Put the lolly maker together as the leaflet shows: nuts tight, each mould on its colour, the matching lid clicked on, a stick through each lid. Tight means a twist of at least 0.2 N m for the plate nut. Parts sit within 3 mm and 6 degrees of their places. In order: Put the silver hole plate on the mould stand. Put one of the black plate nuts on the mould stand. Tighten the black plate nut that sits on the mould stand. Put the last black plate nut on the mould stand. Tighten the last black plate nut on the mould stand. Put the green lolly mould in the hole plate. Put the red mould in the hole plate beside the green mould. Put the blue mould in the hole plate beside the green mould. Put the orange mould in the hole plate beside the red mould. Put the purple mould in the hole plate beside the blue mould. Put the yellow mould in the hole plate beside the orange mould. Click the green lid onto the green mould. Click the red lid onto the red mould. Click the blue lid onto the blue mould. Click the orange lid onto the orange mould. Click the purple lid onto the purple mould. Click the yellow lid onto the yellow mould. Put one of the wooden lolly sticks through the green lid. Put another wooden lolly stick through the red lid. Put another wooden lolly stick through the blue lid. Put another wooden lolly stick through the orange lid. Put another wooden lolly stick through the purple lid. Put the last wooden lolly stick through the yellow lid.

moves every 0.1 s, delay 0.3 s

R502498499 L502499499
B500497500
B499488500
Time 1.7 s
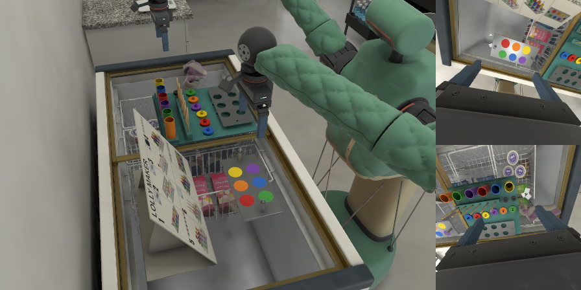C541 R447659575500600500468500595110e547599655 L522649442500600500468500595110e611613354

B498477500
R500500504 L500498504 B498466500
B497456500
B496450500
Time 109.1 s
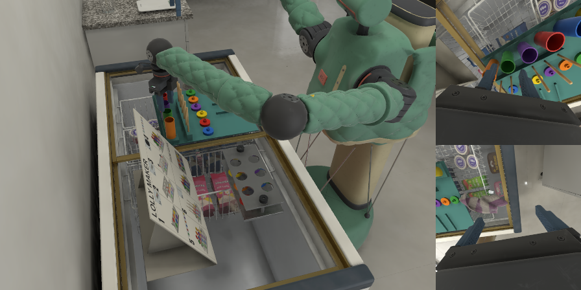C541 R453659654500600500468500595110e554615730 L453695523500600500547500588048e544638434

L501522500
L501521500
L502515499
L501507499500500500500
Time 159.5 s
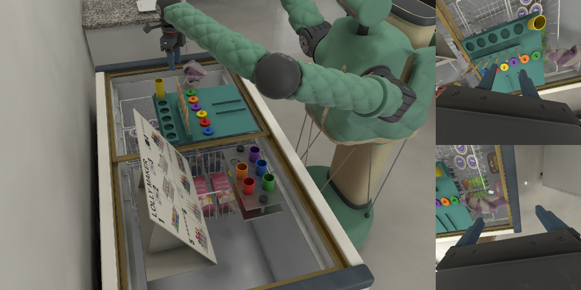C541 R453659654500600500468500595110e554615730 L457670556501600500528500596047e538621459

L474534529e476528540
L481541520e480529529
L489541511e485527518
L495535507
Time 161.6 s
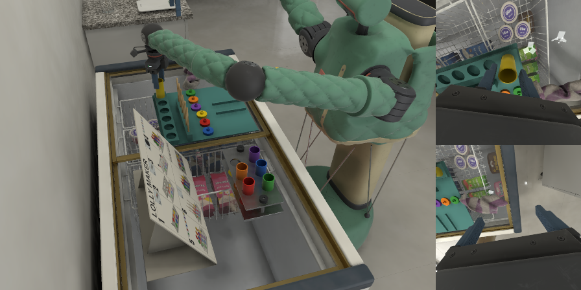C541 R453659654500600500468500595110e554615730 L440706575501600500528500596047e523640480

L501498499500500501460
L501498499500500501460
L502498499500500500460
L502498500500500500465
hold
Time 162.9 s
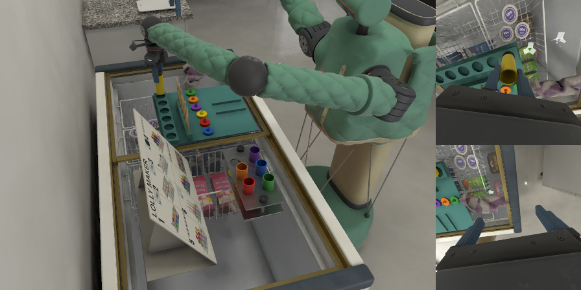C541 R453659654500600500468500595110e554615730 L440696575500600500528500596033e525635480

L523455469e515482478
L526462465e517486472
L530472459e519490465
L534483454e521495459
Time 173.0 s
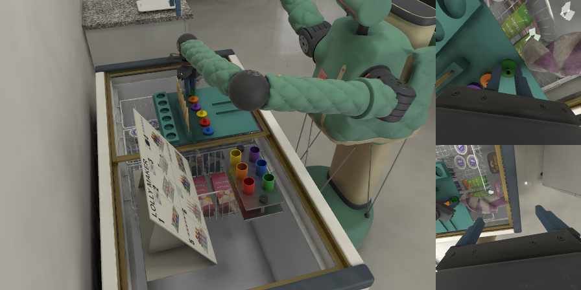C541 R453659654500600500468500595110e554615730 L471720584500600500556500583028e525642471

hold
hold
hold
hold
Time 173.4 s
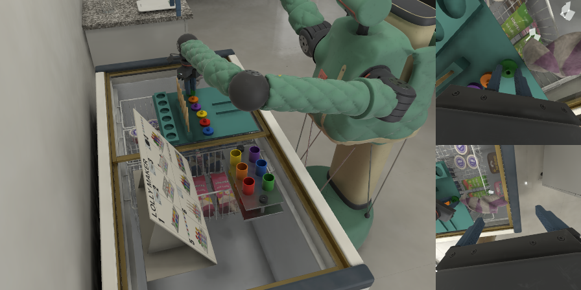C541 R453659654500600500468500595110e554615730 L471719583500600500556500583013e525642471

L501493499
L501485499
L502472497500499500500e503489502
L505463492500498499500e505486498
L511461480500495498500e509485487
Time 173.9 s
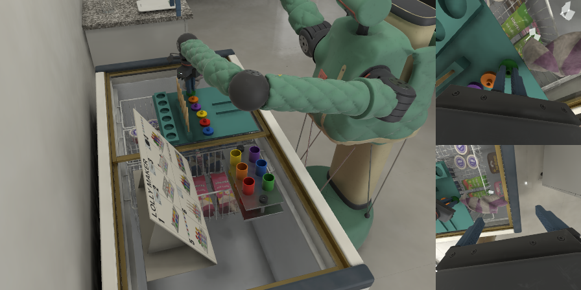C541 R453659654500600500468500595110e554615730 L471717583500600500556500583013e525641471

L517467467500493496500e513488476
L521475457499493495500e516492468
L523482451499494496500e519494463
L525487449499494496500e521497460
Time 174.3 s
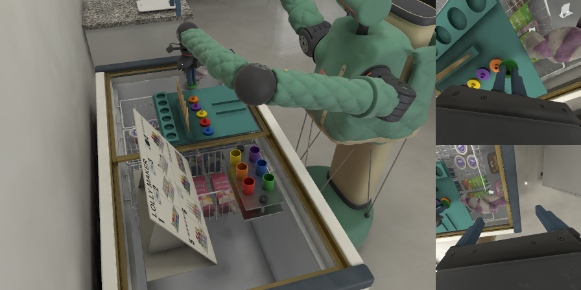C541 R453659654500600500468500595110e554615730 L475703576503600500550499586013e530633463

L525490449499495497500e523499459
L525491448499496497500e524501459
L525492448499496497500e526502459
L525493447499496497500e528503460
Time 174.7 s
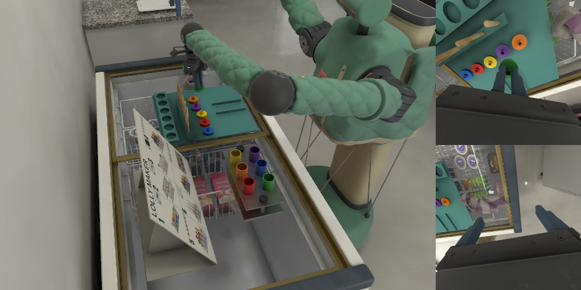C541 R453659654500600500468500595110e554615730 L484697555508600499543497590013e541630445

L525494447499497498500e529504462
L524493448499497498500e530505463
L524492449499497498500e532503465
L525492448499497497500e534504465
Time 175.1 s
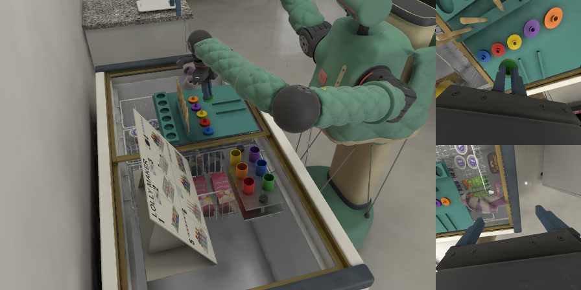C541 R453659654500600500468500595110e554615730 L493695534511599499538497592013e554629427

L525492447499497498500e536505466
L525493447499497498500e537507468
L525492448499497498500e538507470
L524492449499497498500e537509472
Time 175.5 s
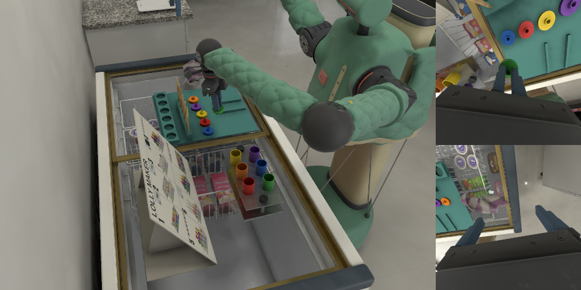C541 R453659654500600500468500595110e554615730 L503692512514599498534497594013e570630411

L524492449499496498500e538509474
L524492448499496497500e540508475
L525492448499497497500e540510477
L525493449498497498500e539511479
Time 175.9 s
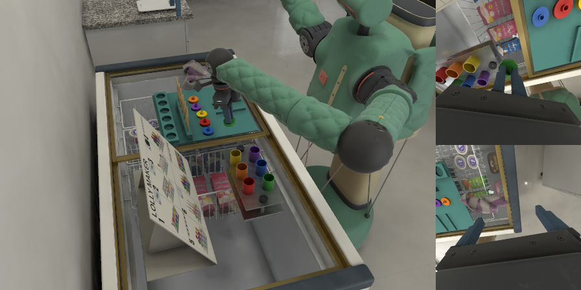C541 R453658654500600500468500595110e554615730 L511690494516599498530497595013e583632401

L524494449498496498500e539513480
L524495448498495497500e539513482
L524497449498495497500e537513485
L524502449498494497500e536515486
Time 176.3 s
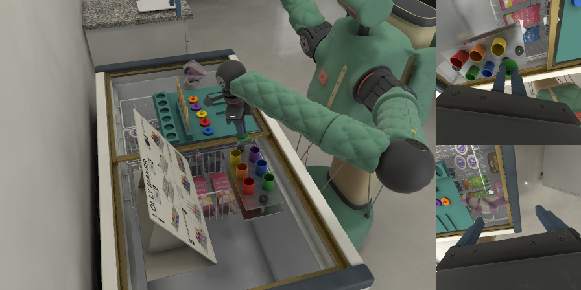C541 R453659654500600500468500595110e554615730 L522687469519598498524498597013e607637387

L523508452498494496500e532516488
L519516461498496497500
L513520474499498498500
L506517487
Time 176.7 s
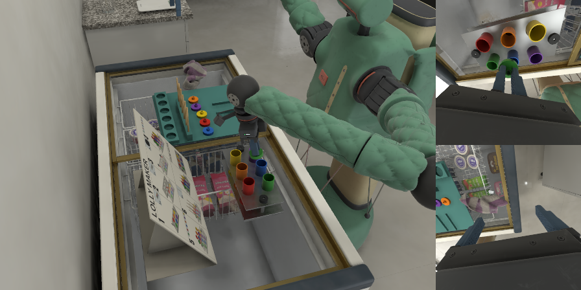C541 R453659654500600500468500595110e554615730 L530687451523597497517499599013e620642382

L503511495
L501505499
hold
hold
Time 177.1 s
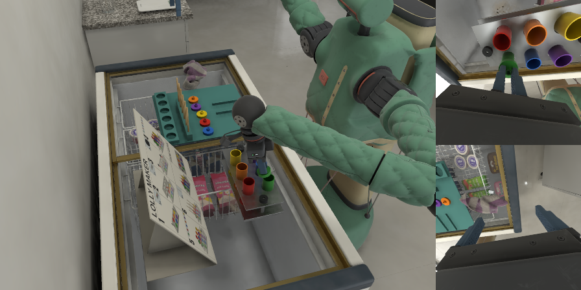C541 R453659653500600500468500595110e554615730 L535695441526597497514499599013e629648379

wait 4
L501500501
hold
L501499500
hold
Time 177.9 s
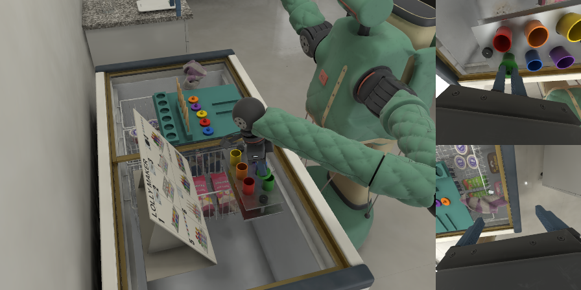C541 R453659654500600500468500595110e554615730 L535696442526597497514500599013e629649379

hold
L503502500
L505505500
L507506499
L508504498
L507502498
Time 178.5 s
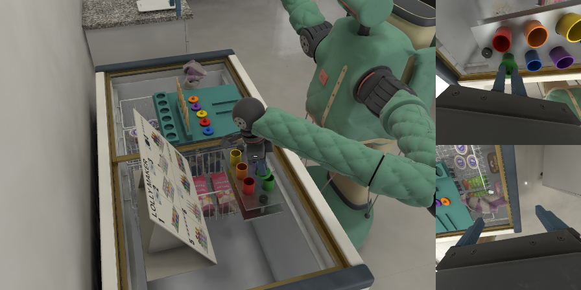C541 R453659654500600500468500595110e554615730 L535696442526597497514500599013e629649379

L507500499
L506499500
L505499500500500501500
L504500499500500503500
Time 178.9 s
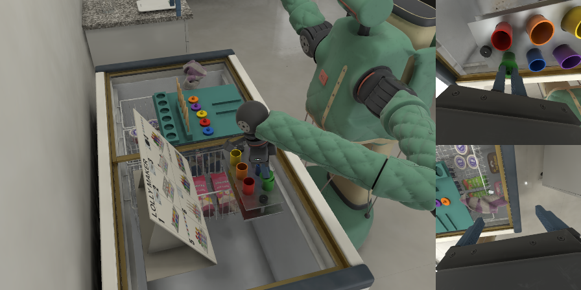C541 R453659654500600500468500595110e554615730 L537698441526597497514499599013e631651378

L504501499500500506500e510502498
L503502499501500510500e515503498
L502502500502500513500
L501503500502500514500
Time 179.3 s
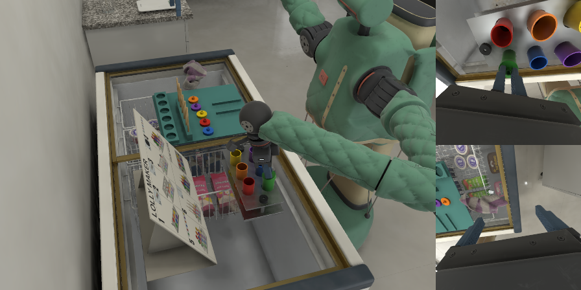C541 R453659654500600500468500595110e554615730 L539699441523597497514500599013e635652377

L500504500502500514500
L499502500502500509500
L500501500
hold
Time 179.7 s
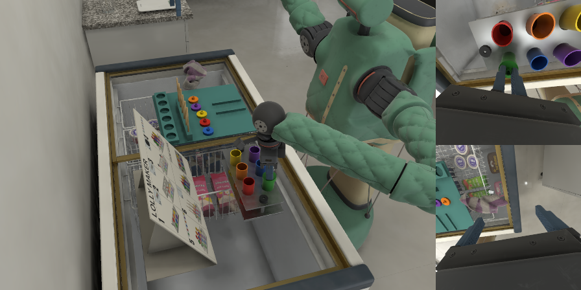C541 R453659654500600500468500595110e554615730 L539700441508600499514500599013e642654376

hold
L501504500
L501507500
L501509500
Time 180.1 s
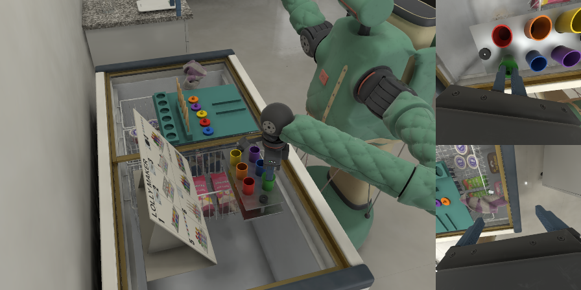C541 R453659654500600500468500595110e554615730 L539700441500600500514500599013e646656376

L501510499
hold
L502508499
L502504500
